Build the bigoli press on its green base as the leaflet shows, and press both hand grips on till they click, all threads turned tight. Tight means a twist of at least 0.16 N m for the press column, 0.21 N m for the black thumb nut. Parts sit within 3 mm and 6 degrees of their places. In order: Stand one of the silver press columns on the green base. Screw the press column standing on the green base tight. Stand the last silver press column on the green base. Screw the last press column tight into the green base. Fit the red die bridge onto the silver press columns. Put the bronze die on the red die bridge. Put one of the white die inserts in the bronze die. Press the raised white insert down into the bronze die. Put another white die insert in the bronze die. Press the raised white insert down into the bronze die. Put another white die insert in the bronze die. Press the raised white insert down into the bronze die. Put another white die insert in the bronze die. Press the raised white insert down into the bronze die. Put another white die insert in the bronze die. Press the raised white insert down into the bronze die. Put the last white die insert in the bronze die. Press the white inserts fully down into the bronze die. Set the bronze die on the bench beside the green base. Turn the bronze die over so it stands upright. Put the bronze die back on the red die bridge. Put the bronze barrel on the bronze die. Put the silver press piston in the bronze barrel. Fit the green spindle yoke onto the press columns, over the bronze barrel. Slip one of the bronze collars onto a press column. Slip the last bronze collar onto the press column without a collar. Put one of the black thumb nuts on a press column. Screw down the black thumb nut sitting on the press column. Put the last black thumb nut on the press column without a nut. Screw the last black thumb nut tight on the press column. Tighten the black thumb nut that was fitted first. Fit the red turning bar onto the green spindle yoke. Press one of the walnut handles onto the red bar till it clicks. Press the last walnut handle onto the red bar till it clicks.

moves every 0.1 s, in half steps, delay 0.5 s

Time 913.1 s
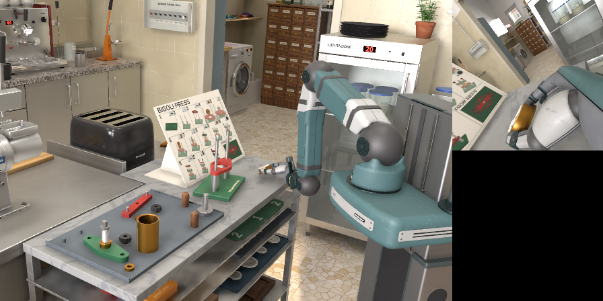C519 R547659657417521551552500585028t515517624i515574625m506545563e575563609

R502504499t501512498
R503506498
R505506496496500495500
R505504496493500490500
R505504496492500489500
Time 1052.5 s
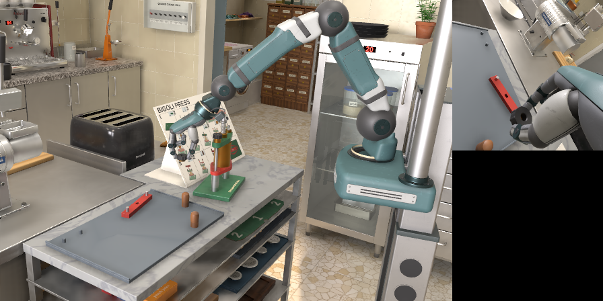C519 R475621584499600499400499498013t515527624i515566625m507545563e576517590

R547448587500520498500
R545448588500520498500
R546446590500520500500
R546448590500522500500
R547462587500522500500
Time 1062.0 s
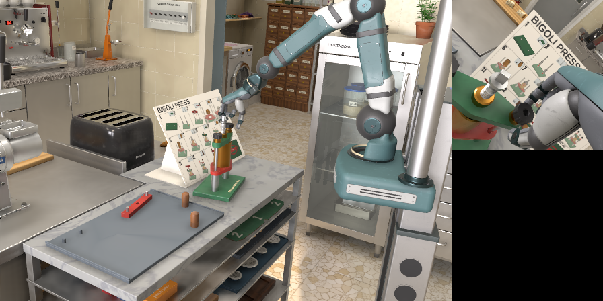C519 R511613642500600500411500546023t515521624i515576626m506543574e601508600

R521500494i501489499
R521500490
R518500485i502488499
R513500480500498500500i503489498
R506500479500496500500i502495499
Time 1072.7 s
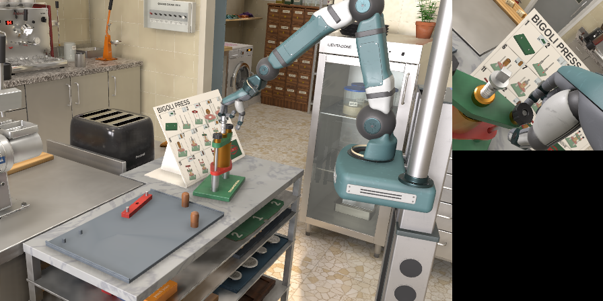C519 R510614643500600500411500546023t515521624i515576626m506543574e600508600

R521500490
R518500485i502488498
R513500480
R506500477500496500500
R500500476500494500500i502495499
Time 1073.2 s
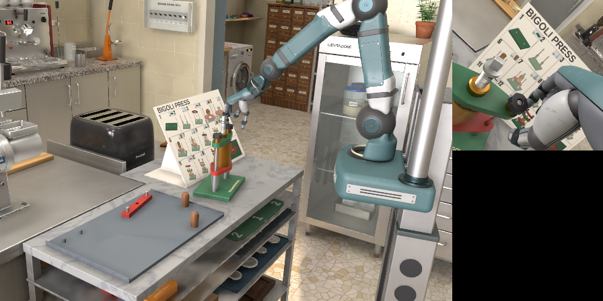C519 R515614645499600500413499549023t515521624i514576626m506543574e603508600

R496500474500494500500i502498500
R490500479500494500500i500504501
R485500486i499506502
R482500491500496498500i499508502
R480502491500496498500i499509501
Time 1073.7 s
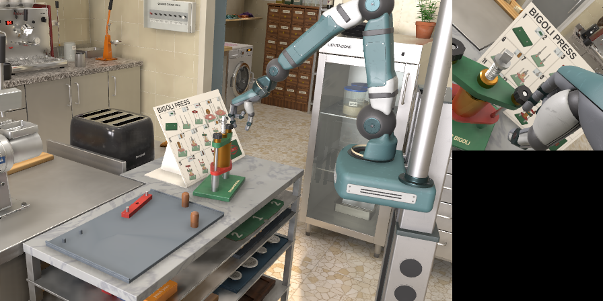C519 R518614641500600500412500548018t515521624i515566624m506543574e606507598

R487502496500498500500i499510501
Ri498511501
Ri498512501
Ri498512501
R496502503i498512501
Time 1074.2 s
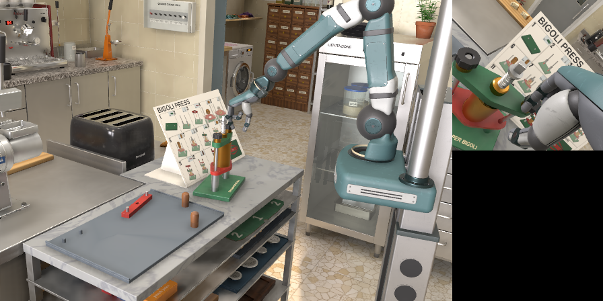C519 R516614637500600500410500544018t515522624i516565625m506543574e606507597

R497502496498500500500i498512501
R499498492
R500484498i498508500
R501470506i499503500
R500464510502500500500i499499500
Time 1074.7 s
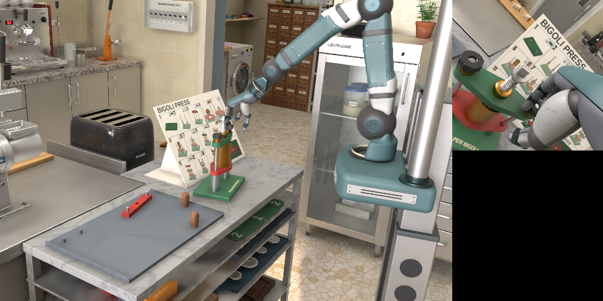C519 R515614636500600500410500543020t515522624i516570625m506543574e605507597

R500468512i499497500
R501484506500502500500i501493500
R500494502i501493499
hold
hold
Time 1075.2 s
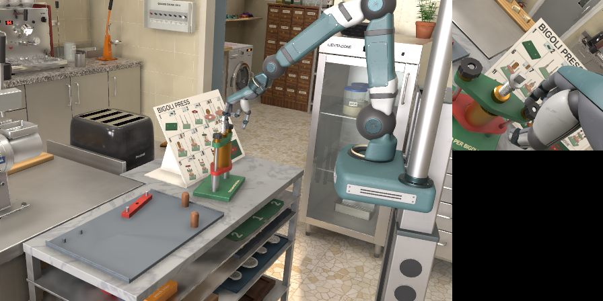C519 R515610635500600500410500543026t515521624i514581626m506543574e607507596

Ri500499500
Rt500496501i501504502m500500505
Rt500486502i502515503m499503521
Rt500475501i505524501m498524542
Rt501472498i504525497m498556544
Rt501480497i507517497m500554528
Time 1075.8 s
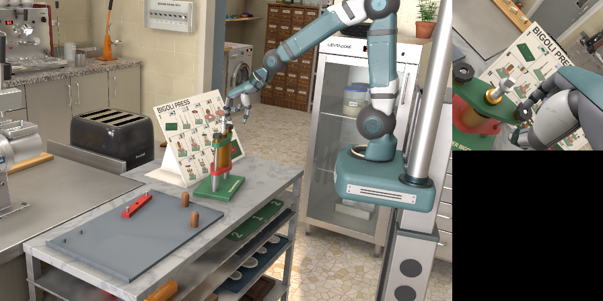C519 R515607637500600500410500543022t515521624i515573625m506543574e609507595

Rm502540508
Ri503505499m502517500
hold
R498498500
R498488500
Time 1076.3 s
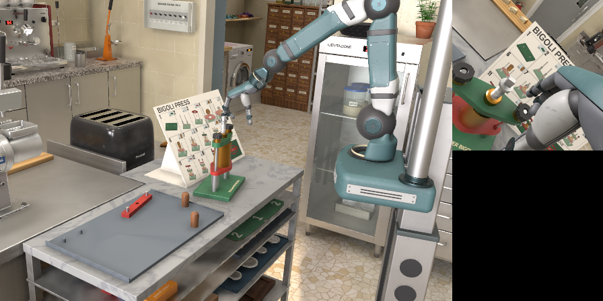C519 R515607637500600500410500543079t515495625i519599626m504579623e609507595

R500478500502498498500t500510501i500494501m500494500
R498482502506492497500t500516501i500488500m500488500
R494494503510486496500t500515501m500488500
R491502506513480496500t500512500i501494499m501488500
R489506508515478495500t500512500i501491499m501488500
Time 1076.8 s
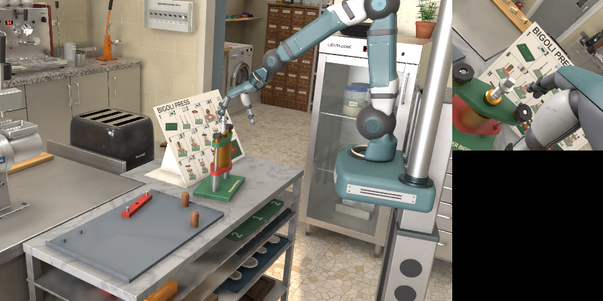C519 R514607637500600500410500543096t515488623i523604625m506606625e609507595

R491506508517476495500t500513500i500488500m500488500
R491506508519474495500t500512500i500489500m500488500
R489506508519474495500i500488500m500488500
R489508508520474497500t500501500i500498500m500498500
R489508508520474499500t500501500i500496500m500496500
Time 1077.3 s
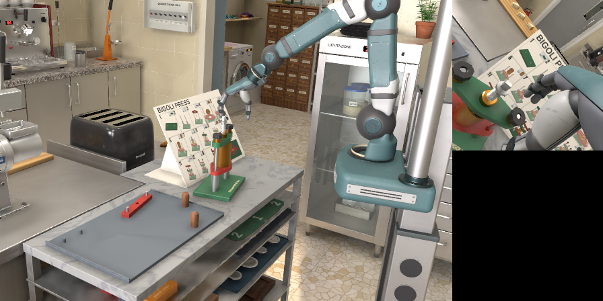C519 R513604638502600508405500532069t515507625i524591625m506591625e610507595

R491508508520476501500t500501500
R493508505518480501500t500507499i500495500m500495499
R493508505516484499500t500502500i500498500m500499500
R495512505510490500500t500507499i500496499m500496499
R498516502504496501500t500498500i500500499m500501500
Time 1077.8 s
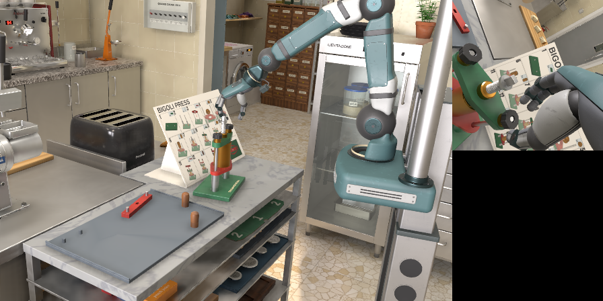C519 R510606641502596527400500508042t515519625i524577625m507576625e606507597

R500512500i500501500m500501500
hold
hold
hold
R500514500
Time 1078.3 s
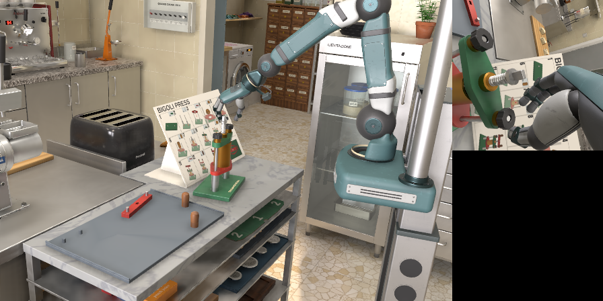C519 R508608643497591540400500493032t516524624i524572625m507571625e604508598

R500528500
R500532500
R500524502
R502514500
hold
hold
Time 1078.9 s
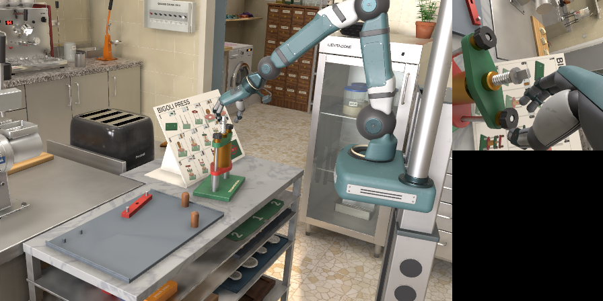C519 R508610643497591540400500493037t515521624i524573625m507573625e603508598

hold
Rt500504500i500495500m500496500
hold
Rt500504500i500495500m500496500
Rt500503500i500495500m500496500
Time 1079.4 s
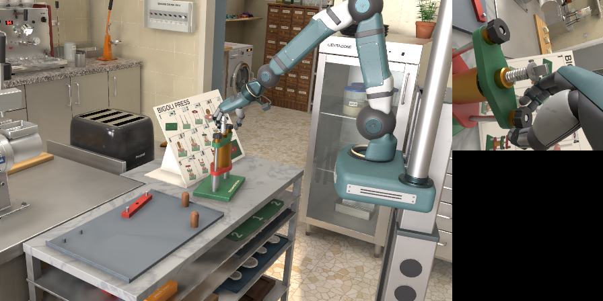C519 R509616643497591540400500493037t515521624i524573625m507573625e599509600

Rt500503500i500495500m500496500
Rt500503500i500495500m500496500
Rt499500500i500499500m499500500
Rt500511497i499495498m500496498
Rt502523493i498490496m500490496
Rt502526491i498488496m500488495
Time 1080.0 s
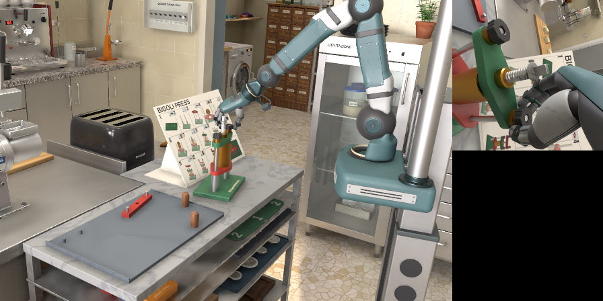C519 R509616643497591540400500493026t516525624i524566625m507567625e599509600

Rt502524492
Rt502525491i498487496
R498498502494506499500m499488495
R497498505486516498500t503526491i498486496
R497498505480524501500
R497498505478528502500t504529489i497485495m499487495
R497498507476528502500i497486495
R499498506478530504500
R499498506479530506500
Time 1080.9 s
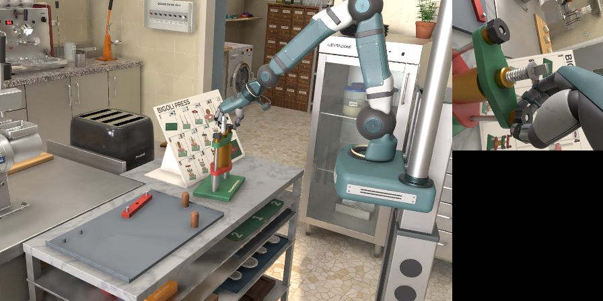C519 R509616643498592539400500495021t515529624i524564625m506565624e599509600

R499498506479530506500
R501498506481530507500
R501500506481530509500
R501500506481530509500
R501500506481530509500
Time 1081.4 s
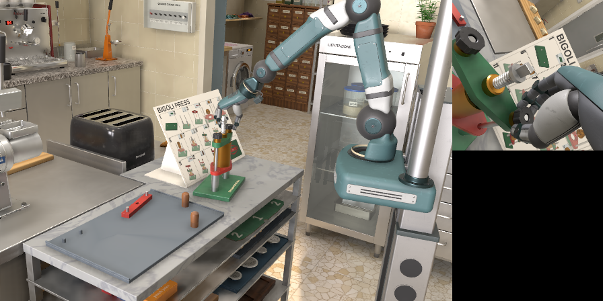C519 R508616643504598519402500520021t514528624i524564625m505564624e598509601

R503500506482530511500
R503500506482530511500m501489497
R503500504484530513500
R503500504484528515500
R503500504484528515500
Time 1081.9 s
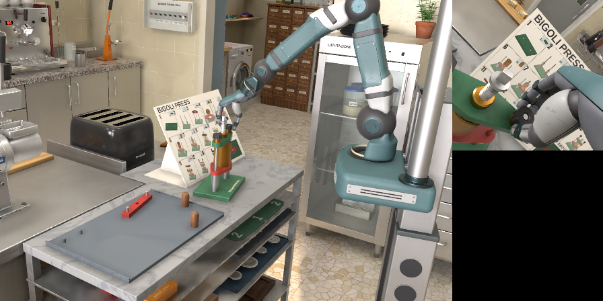C519 R508616643500600500411500546020t514528624i524564625m505564624e598509602

R505500503485530517500
R505502503485530519500
R505502503485528519500
R505502503485526521500
R504502501486526523500t507529489i497485495m499488496
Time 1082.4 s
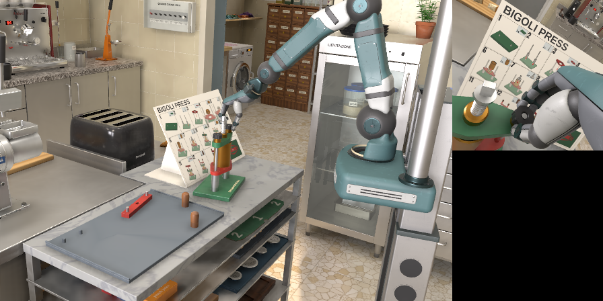C519 R509616644486598486427500569021t514528624i524563625m507564624e599509602

R504502501489520518500
hold
hold
Rt506522493i498488496m500491497
Rt501508498i499496499m500497499
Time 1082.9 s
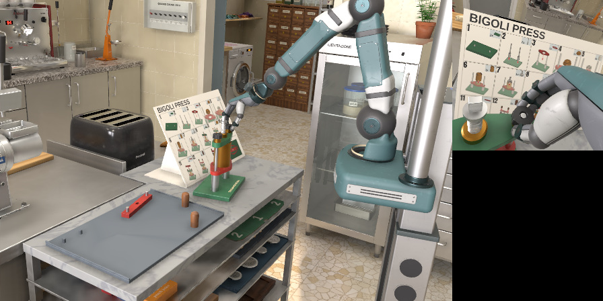C519 R509616644465591478448500585021t513528624i524564625m507565624e601509601

Rt499499500i500501500m500501500
Rt499497500i500503500m500504500
Rt499496500i500505500m500505500
Rt500494500i500509500m500509501
Rt501495500i500506500m500505501
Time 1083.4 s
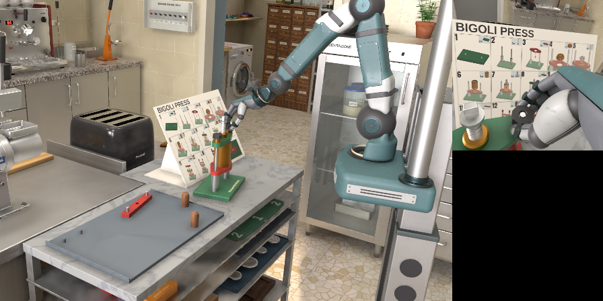C519 R509616644456587477455501589021t515528624i524564626m506564625e601508601

Rt501497500
R500500500502498498500t501500500
R496498499511482484500
R494498499521462468500
R491496497526452465500
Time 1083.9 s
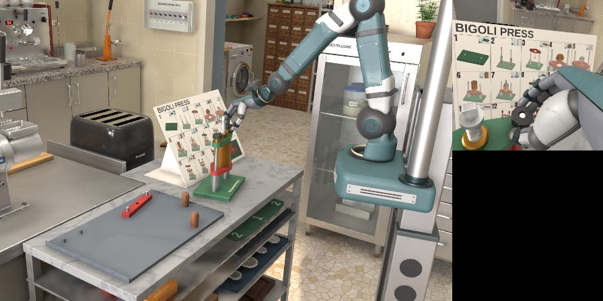C519 R509616644456587478455500589035t514522624i524572626m506572625e601508601

R491496497527450467500
R493498495529448471500i500499500
R495500495530446477500
R495500493531446480500
R497498492534446484500
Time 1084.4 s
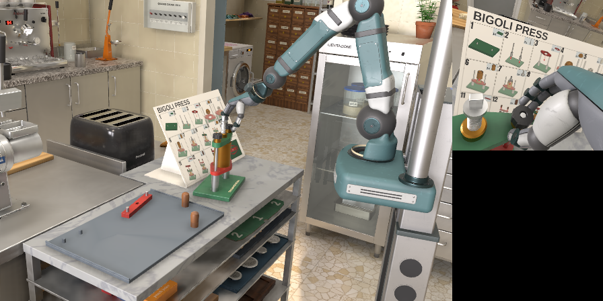C519 R509616644474595481439499579037t515521624i524573626m506573626e600509601

R499500492536446488500
R501502492537448492500
R501502492540448495500
R503502491540452497500
R501502494524470500500
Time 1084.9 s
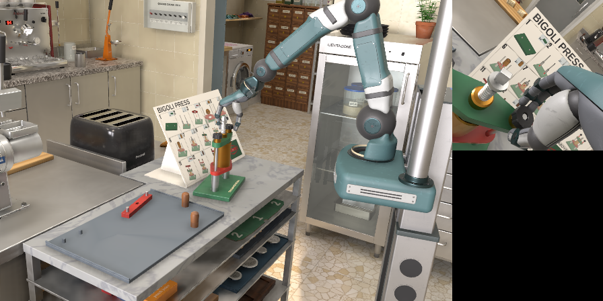C519 R508616644502600504408500540037t515521624i524572626m506573626e598509602

hold
R500500500500500500500
hold
R500500500500500500500
hold
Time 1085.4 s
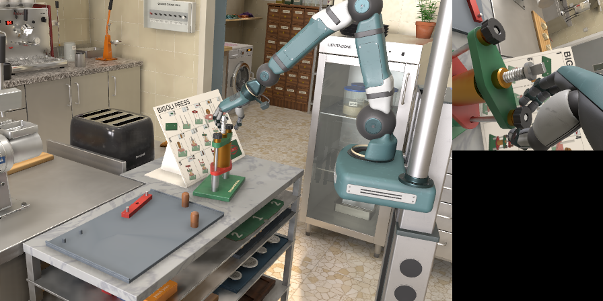C519 R509616643498592539400500495037t515521624i524572626m506573626e599509600

Rt500504501i500494500m500494500
hold
Rt500505500i500493500m500494500
Rt500506500i500493500m500494500
Rt500506500i500493500m500494500
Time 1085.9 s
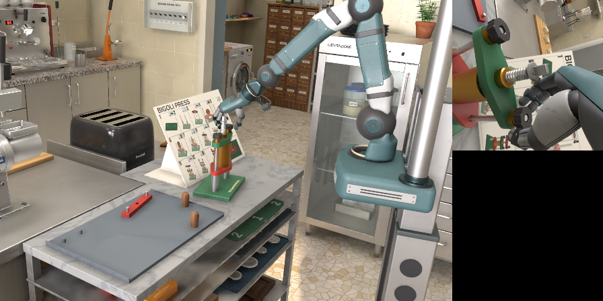C519 R508616643497591541400500493037t515521624i524572626m506573626e599509600

Rt500501499i500498499m500497499
Rt501513496i498493497m500495497
Rt502525492i497488496m500490495
Rt504533487i497483494m499486493
Rt503531488
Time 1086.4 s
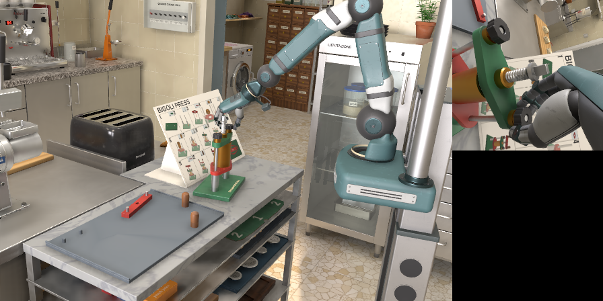C519 R508616643497591541400500493024t515526625i524565626m506565626e599509600

Rt503531488m499485494
hold
R498496500494506501500
R498496502484516501500
R499496504478524500500
R499496504478528502500
R499496504478528504500
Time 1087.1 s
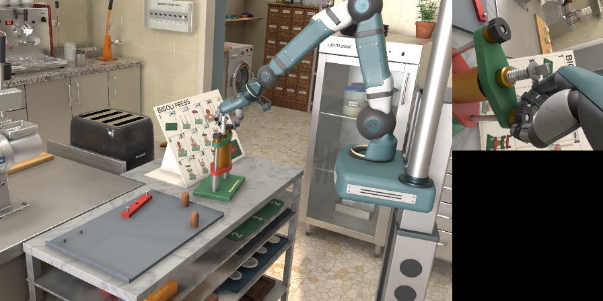C519 R509616643497591541400500493020t515528624i524563626m505564625e599509600

R499496506478530504500
R499496506478530504500
R499496506479530506500
R501496506481530507500t508531488
R501496506481530509500
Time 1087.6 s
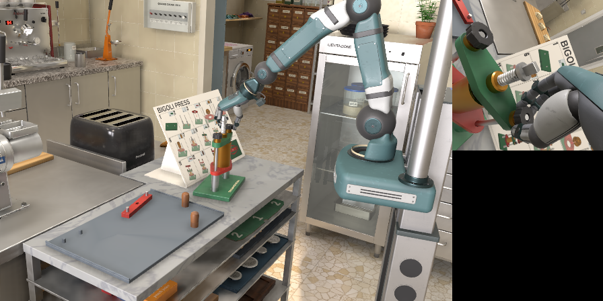C519 R508616643503597525401500512020t513528624i524563626m505563625e598509601

R503498506481530509500
R503498506481530509500t510531488i497484494
R503498506481530509500
R505498505482530511500
R505500505484530513500t512531488i496484494
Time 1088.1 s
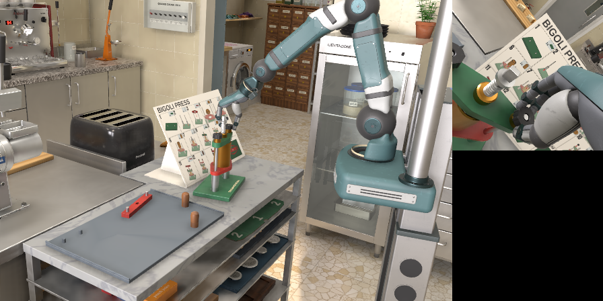C519 R508616643502600505408500538020t511528624i525562625m505564625e597509602

R505500505484530515500
R505500503482530515500
R505500503483530517500
R507502503485528519500t513531488
R507502503485528519500
